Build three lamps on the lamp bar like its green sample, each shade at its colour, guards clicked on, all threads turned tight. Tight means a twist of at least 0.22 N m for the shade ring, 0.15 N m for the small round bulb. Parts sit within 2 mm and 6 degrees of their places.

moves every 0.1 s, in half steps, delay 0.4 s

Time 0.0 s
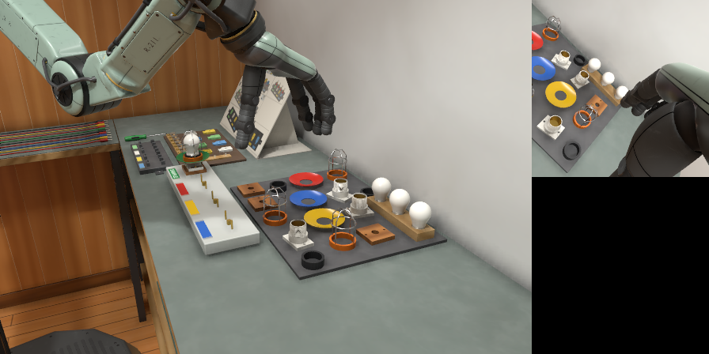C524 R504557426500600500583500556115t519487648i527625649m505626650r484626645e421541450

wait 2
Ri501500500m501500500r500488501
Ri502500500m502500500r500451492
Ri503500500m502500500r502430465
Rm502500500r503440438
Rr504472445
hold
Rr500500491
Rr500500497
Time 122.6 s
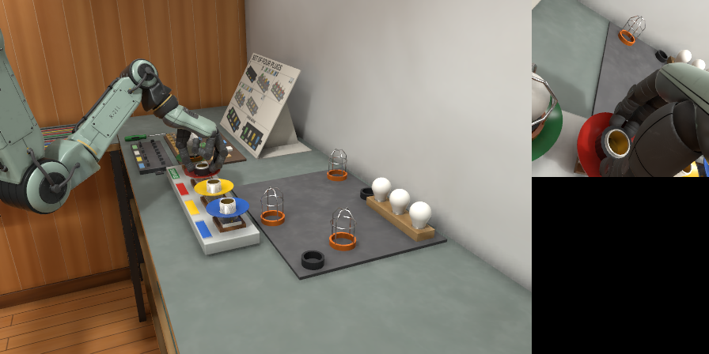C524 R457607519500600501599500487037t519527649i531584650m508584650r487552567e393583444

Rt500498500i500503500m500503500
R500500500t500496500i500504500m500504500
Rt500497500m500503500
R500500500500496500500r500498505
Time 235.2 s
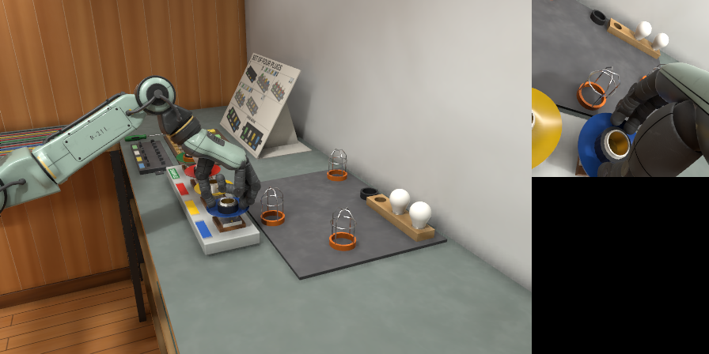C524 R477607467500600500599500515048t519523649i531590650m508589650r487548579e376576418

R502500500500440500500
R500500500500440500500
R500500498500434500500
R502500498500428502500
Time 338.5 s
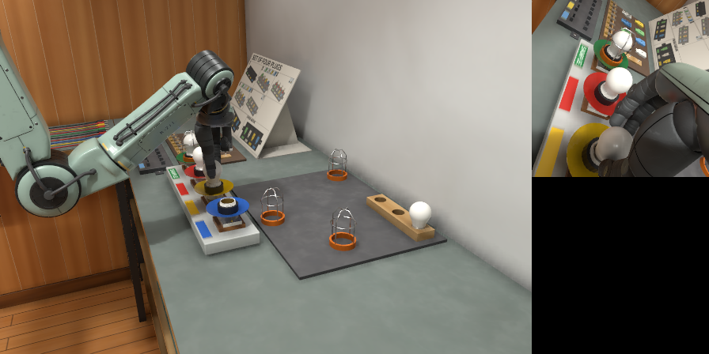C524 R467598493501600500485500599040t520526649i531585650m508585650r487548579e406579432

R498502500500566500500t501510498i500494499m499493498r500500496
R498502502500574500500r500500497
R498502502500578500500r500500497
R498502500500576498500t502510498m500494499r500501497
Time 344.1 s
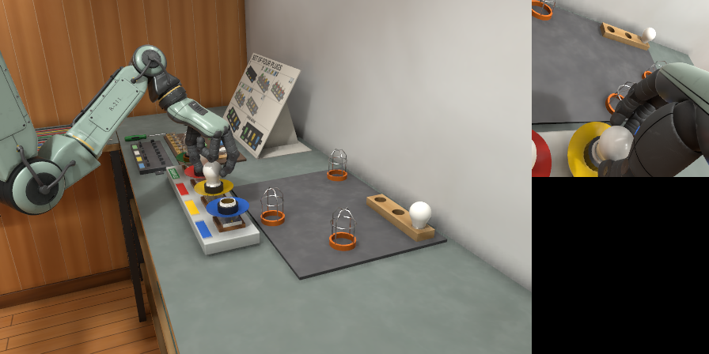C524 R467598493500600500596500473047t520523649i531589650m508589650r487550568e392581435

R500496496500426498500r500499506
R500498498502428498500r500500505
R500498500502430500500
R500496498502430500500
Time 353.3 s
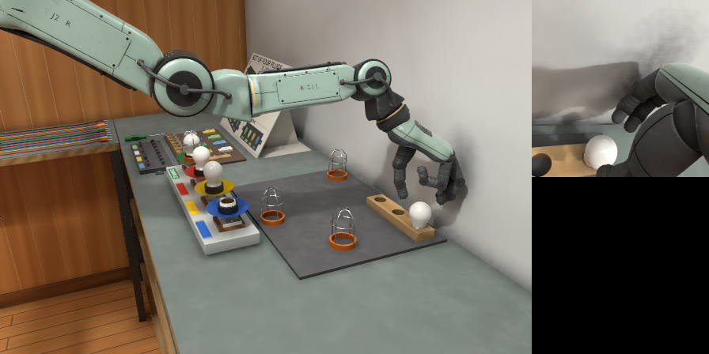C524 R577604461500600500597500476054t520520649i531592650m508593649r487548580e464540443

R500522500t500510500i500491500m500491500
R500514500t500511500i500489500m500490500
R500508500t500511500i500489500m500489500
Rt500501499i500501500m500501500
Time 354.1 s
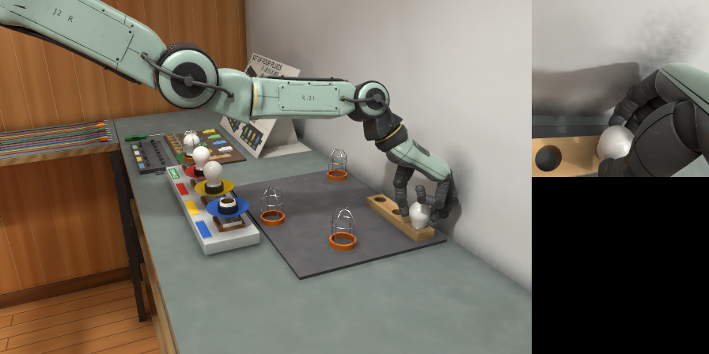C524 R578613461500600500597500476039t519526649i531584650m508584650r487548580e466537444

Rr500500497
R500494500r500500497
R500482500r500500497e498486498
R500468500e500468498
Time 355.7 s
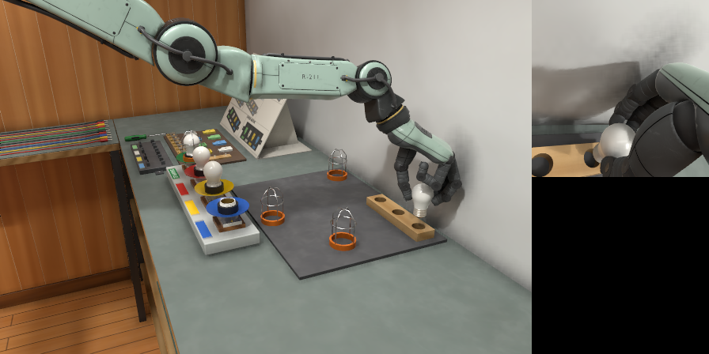C524 R577603462500600500597500476034t519530648i531583650m508583649r486551568e466527444

R456476501502478500500
R456478501500476500500
R444484502500468502500
R428488503500458502500
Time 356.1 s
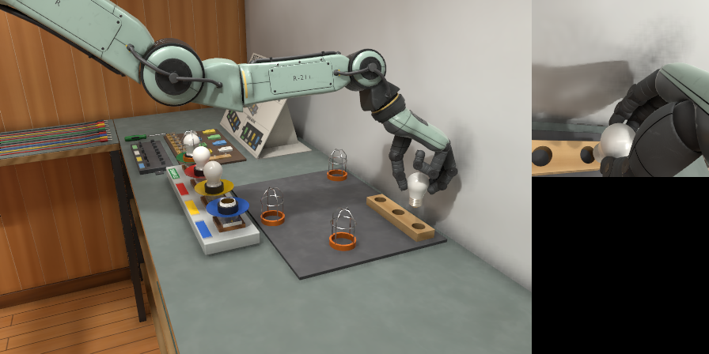C524 R572596462501600500599500488035t520529648i531583650m508583649r486551568e458538440

R414492502500450502500
R402494504500442502500
R392496503500438502500
R390498503500436502500
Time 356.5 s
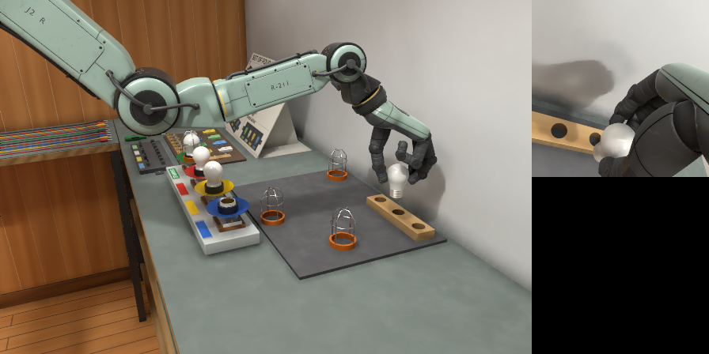C524 R560592462501600500599499512036t520528649i531584650m508583649r486551568e447549436

R389498505502434504500
R389498505502434504500
R389498505500434504500
R388498503500434504500
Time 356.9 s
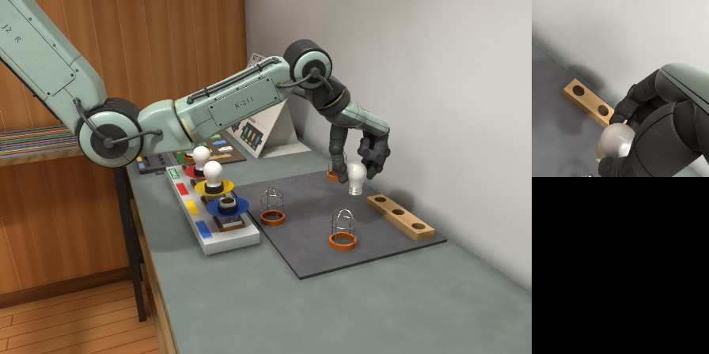C524 R534591463502600500580499560036t520528649i531584650m508583649r486551568e432559430

R387498505500434504500
R389498505500434504500
R389498505500436504500
R389498505500444504500t500511498m500496500
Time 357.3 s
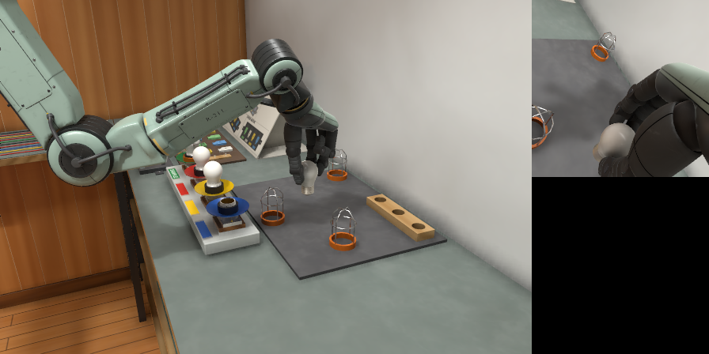C524 R513590464502600500548499588036t520528649i531584650m508583649r486551568e422564427

R398502503500456504500
R426514503500474504500
R456522503500488504500
R482516501
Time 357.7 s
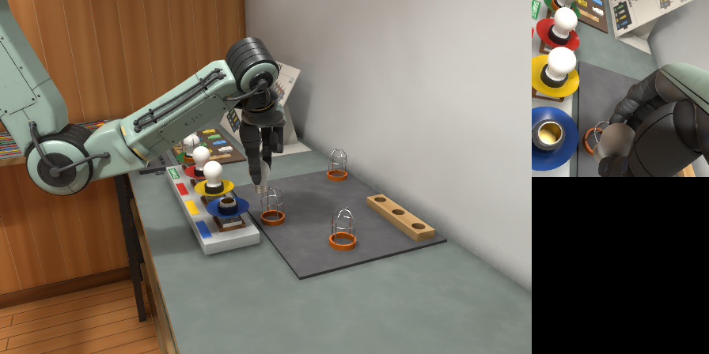C524 R488590465502600500504500600036t520528649i531584650m508584649r486551568e414567426

hold
hold
R500500500
hold
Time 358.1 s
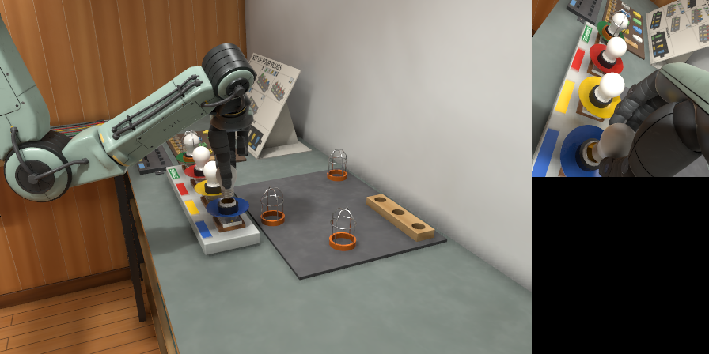C524 R477593466501600500491500600036t520528649i531584650m508584650r486551568e407569426

R500500504
R501502508
R502506506
R500508502
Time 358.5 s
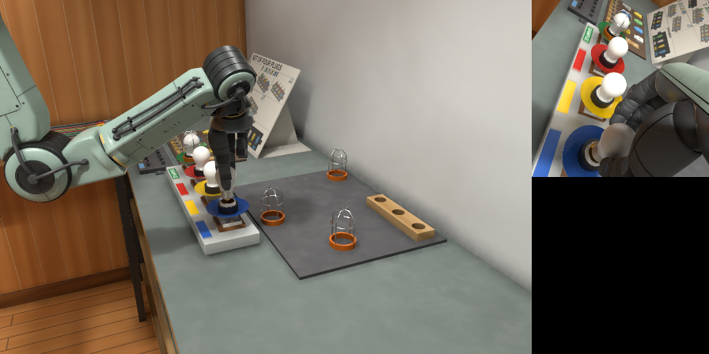C524 R477593466500600500491500600036t520528649i531584650m508584650r486551568e407569426

R498508500
R498510500
R500510500
R500510500
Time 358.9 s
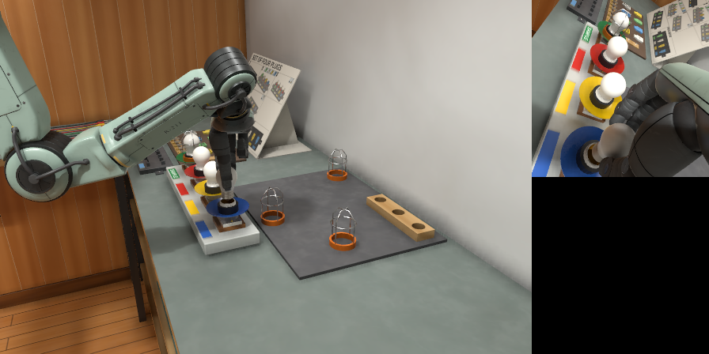C524 R477594467500600500491500600036t520528649i531584650m508584650r486551568e407569426

R500510500
R500510500
R500508500
R500508500
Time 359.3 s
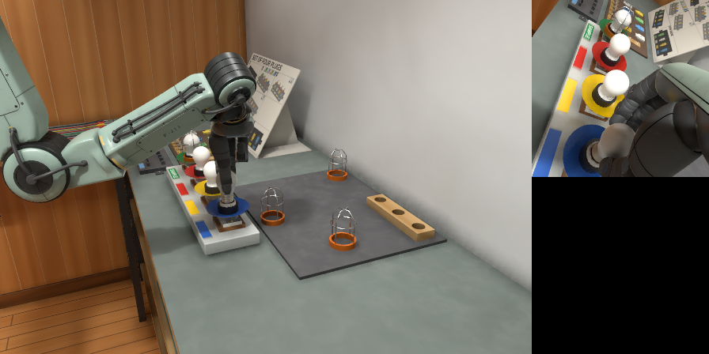C524 R477596467500600500491500600036t520528649i531584650m508584650r486551568e406569426

hold
hold
hold
R500502502500510500500
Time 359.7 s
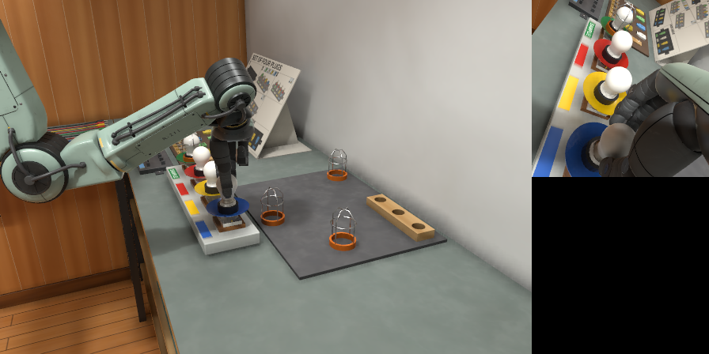C524 R477598467500600500491500600036t520528649i531584650m508583650r486551568e405570426

R500502500500526500500t501512498m500495498
R500502500500554500500
R500504500500578500500
R500502500500582498500
R500502500500576498500
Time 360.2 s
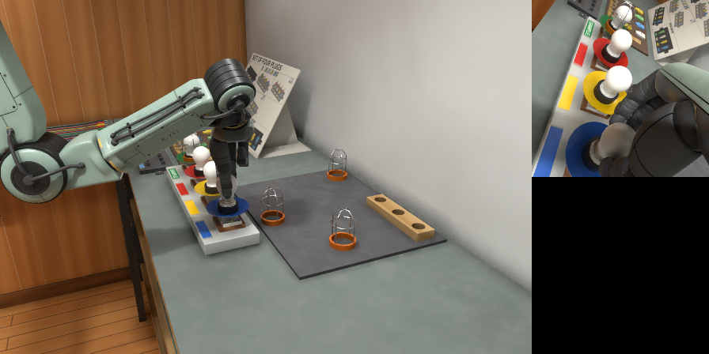C524 R477598467500600500500500600036t519528649i531583649m508583650r486551568e403570425

R500502500500574498500
R500502500502570498500
R500500500502564498500
R500500500500562498500
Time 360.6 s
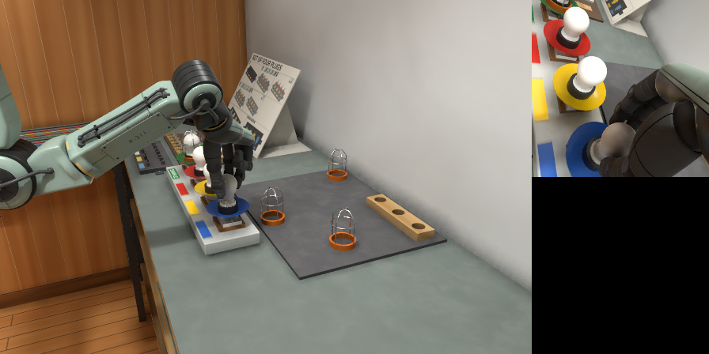C524 R477598467499600500555501584035t520529649i531583649m509583649r486551568e387572423

R502500500500562498500
R502500500500560500500
R500502500500560500500
R500502500500560500500
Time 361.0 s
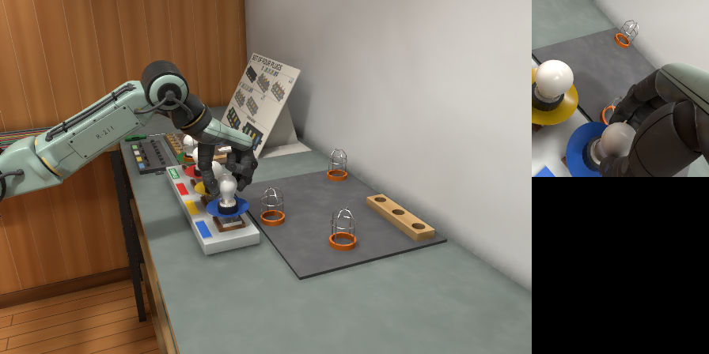C524 R477598467500600501585500552035t520529649i531583649m509583649r486551568e378572420

R500500500498562500500
R500502500498568500500
R500502500500570500500t502511498
R500502500500572502500t501505499i500498499m500498499
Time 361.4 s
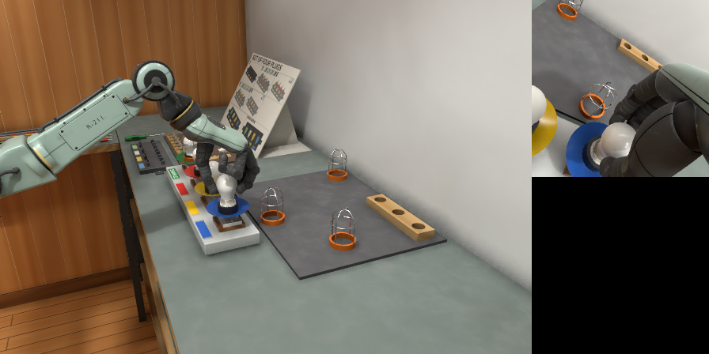C524 R477598467500600501600500508035t520529649i531583649m509583649r486551568e378572419

R500502500500572502500t500499500i500501500m500501500
R500500500498532502500
R500498500498468502500i500501500m500501500
R500496500500430502500t500499500i500501500m500501500
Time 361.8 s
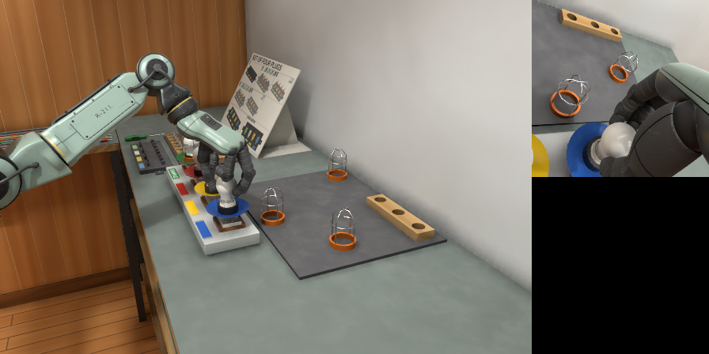C524 R477599466501600501591500458035t520529649i531583649m509583649r486551568e387572425

R498496498500424500500i500502500m500502500
R498496500500428500500t500495500i500504500m500505500
R500498502500432500500t500496500i500504500m500504500
R500498502502436498500t500497500m500502500
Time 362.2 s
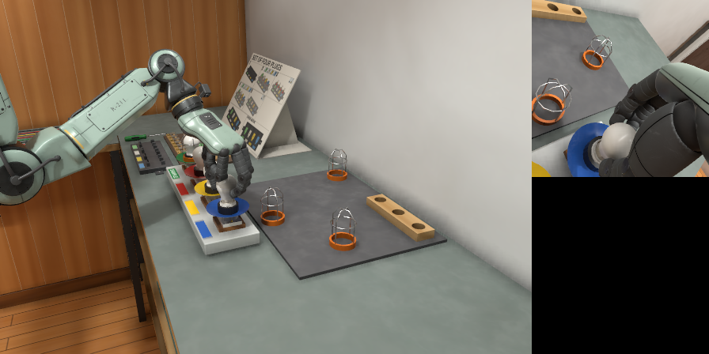C524 R477599467500600500589500454039t520527649i531585649m509585649r486551568e385572424

R500498500502436498500m500501500r500498505
R498498498502436500500r500499506
R500496498502438500500r500499506
R502496500500438498500r500499506
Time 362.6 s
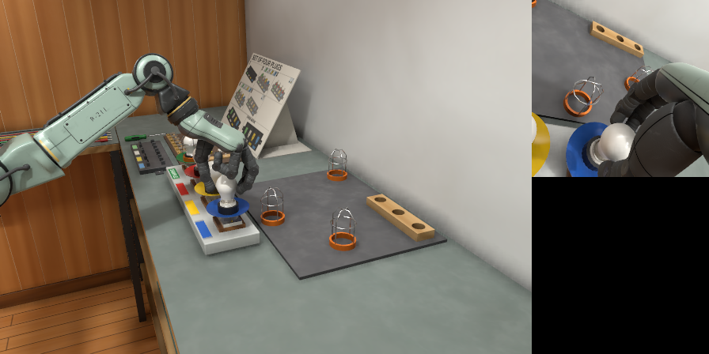C524 R477598467500600500599500511047t519523649i531589649m509589649r486551568e378572419

R500498500500438500500r501499506
R498498500500438502500r501499505
R500496500500432500500
R502498500500428500500
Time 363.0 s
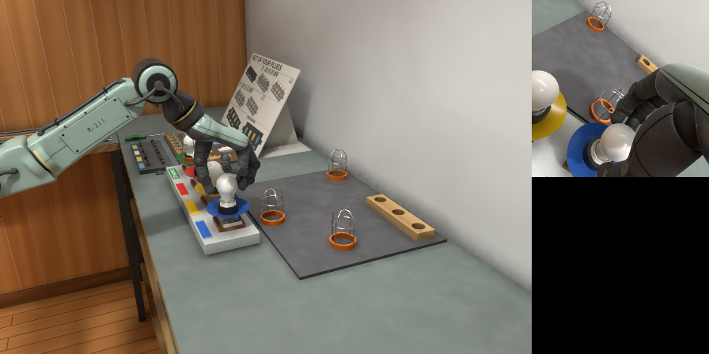C524 R477597467500600500586500551048t519523649i531590649m509590650r486550574e379572421

R502498498500426502500t500503500i500498500m500498500
R500496498500426502500t500505500i500496500m500495500
R500496498500434502500t500505500
R500498500500454502500t500505500i500496500m500495500
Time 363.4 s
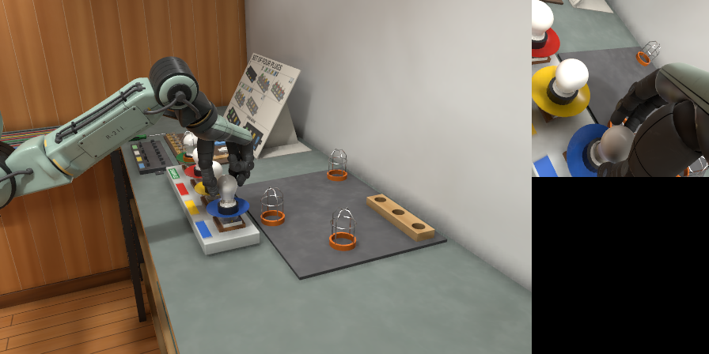C524 R477597467501600500544500590048t519522649i531590649m509590650r487549580e389572423

R500500500500480502500t500499500i500496500m500501500
R500502500500506502500t500504499i499500500m500499499r500500499
R500502500500532502500t500508498i499499500m499497499r500500497
R498502500500562502500t501512498i499498500m499495499r500500496
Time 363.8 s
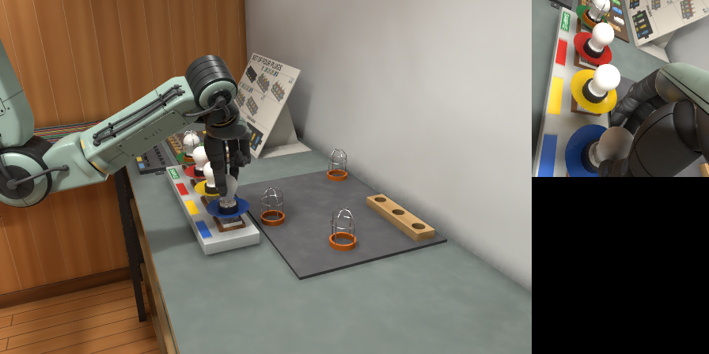C524 R477596467501600501499499600040t520526649i531586649m509586650r487549580e403570425

R498502502500580500500i500496499
R498500502500580500500i500495499m500494499r500500497
R498500502500574500500t501510498r500500497
R500502502500570498500r500500497
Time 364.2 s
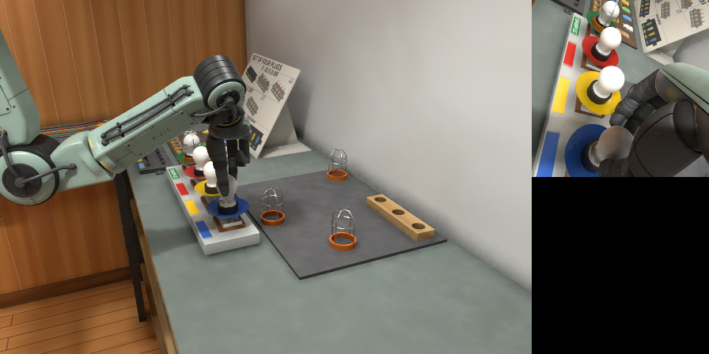C524 R477596467500600500514500599039t519528648i531585650m508586649r487549578e397571424

R500502500500568498500r500500497
R498500500500564498500r500501497
R500500502498562500500
R500502502498562500500r499501497
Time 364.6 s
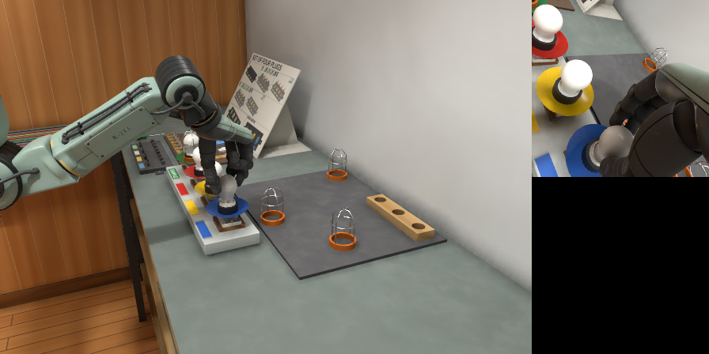C524 R477596467499600500571500571038t519528648i531585650m508585650r487549573e382572422

R500502502500560500500
R500500502500560500500
R500500502500562500500r500502498
R500502502500566500500
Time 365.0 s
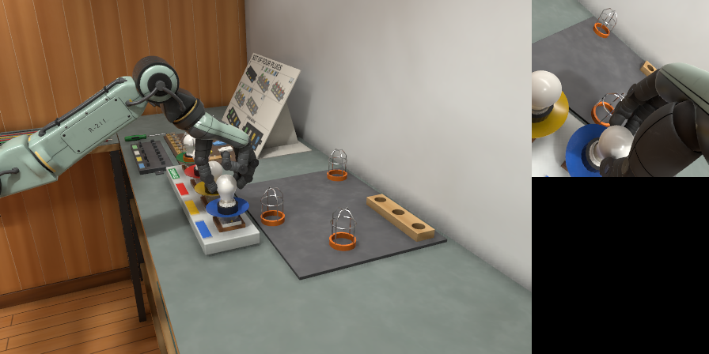C524 R477597467500600500596500529038t519528648i531585650m508585650r487550570e378572420

R500502502498570500500
R500502502498572502500t501506499i499497500m500496499
R502502500500574502500t500501500i500499500m500499500r500499501
R502500500500562502500t500499500i500501500m500501500
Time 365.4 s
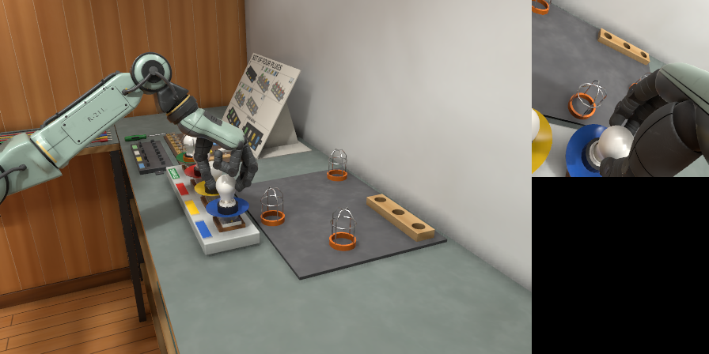C524 R477597467500600501599500489038t519528648i531585650m508585650r486551568e382572421

hold
R500502500498502502500t500499500i500502500m500501500
R498500500500494502500m500501500
Rt500497500i500503500m500503500
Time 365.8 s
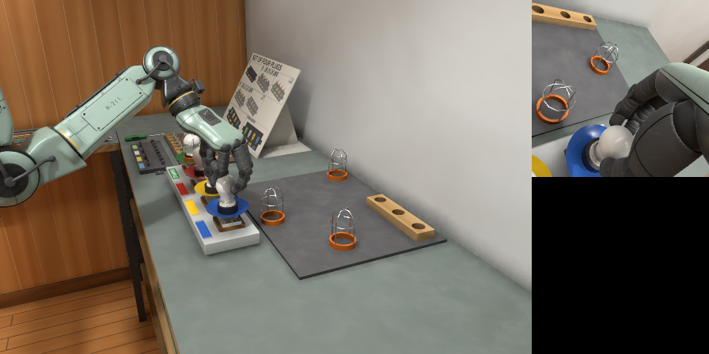C524 R477597467501600501579499439039t519527649i531585650m508585650r486551567e391571429

hold
Rr500499501
R502500500500486500500r500498506
R500498500500454500500r500497507
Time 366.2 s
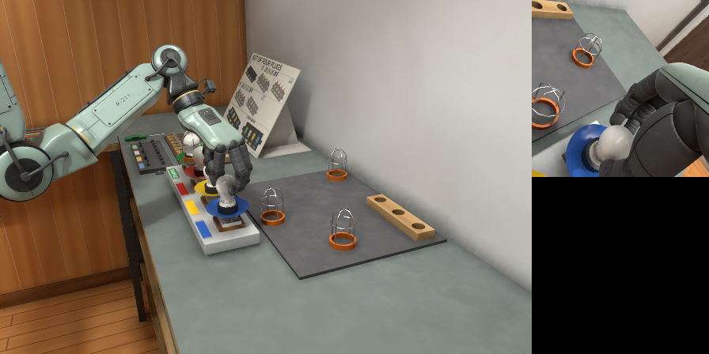C524 R477597467500600501576500435043t519526649i531587650m508588650r486551568e392571430

R498498498500430500500t501499500r500498507
R498498498500426498500r500500506
R498498498500430498500
R500498500500432498500
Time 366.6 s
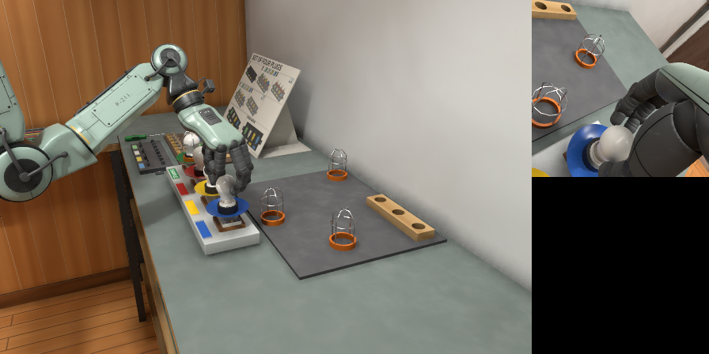C524 R477597467500600500581500442047t519524649i531589650m508590650r486549571e389572427

R500500500502434498500r500500501
R498500498502438500500r500500501
R500500498502438500500
R500500498502438498500
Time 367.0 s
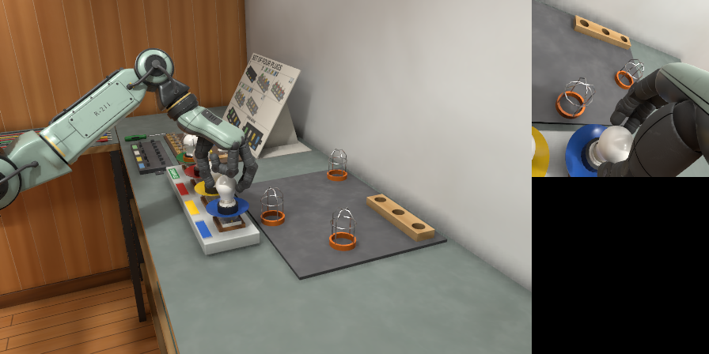C524 R477596467500600499600500493047t520523649i531589650m508590650r486548579e380572420

R500500498500438498500
R500500498500438500500
R500500500500438502500
R502500500500434502500
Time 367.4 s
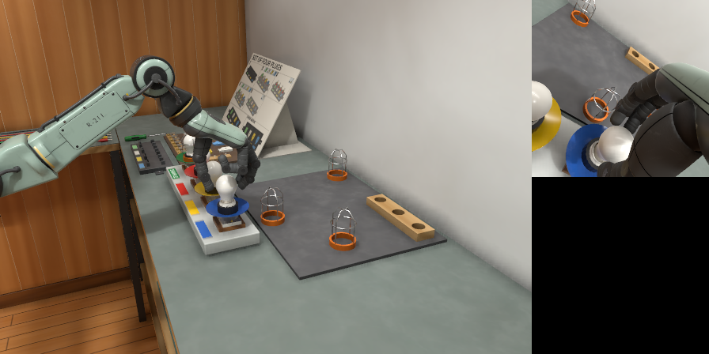C524 R477596467500600500592500540047t520523649i531589650m508590650r486549580e378572420

R502500498500428500500
R502500498500424500500t500502500i500498500m500498500
R502500498500424502500t500505500i500495500m500495500
R502498498500432502500m500495500
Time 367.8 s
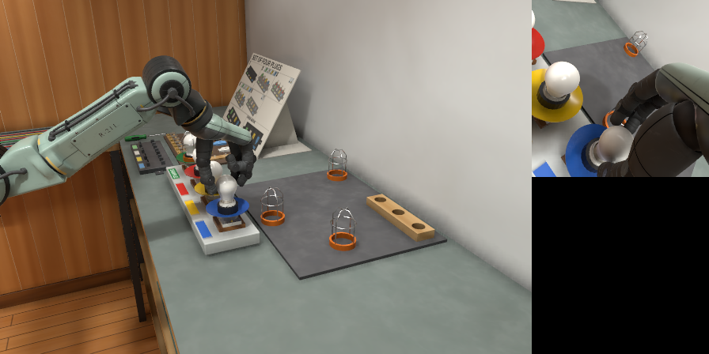C524 R477596467500600500557500582047t520523649i531589650m508590650r486549580e386572423

R500498500500450502500t500504500i500496500m500495500
R498500500500472502500t499500500i499500500m500499500
R498502500498500502500t500505499i499498499m500498499r500500499
R500504500498526502500t500509498i499496499m500497498r500500496
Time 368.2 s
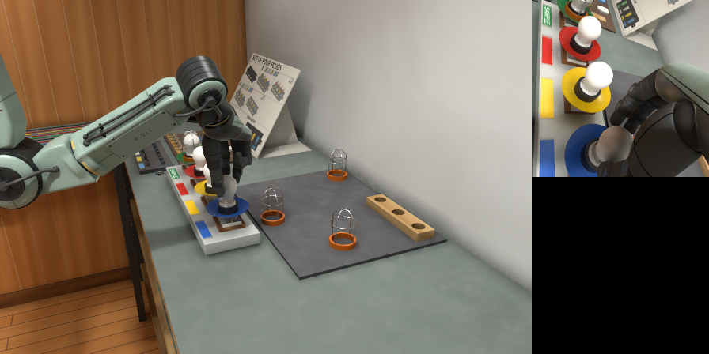C524 R477596467501600500511499599041t520526649i531586650m508587650r486549580e401570425

R498504500500558502500t501511498i500495499m500495498
R498502500500580500500i500495499r500500496
R498502500500584500500m500494499r500500497
R498502502500578498500r500500497
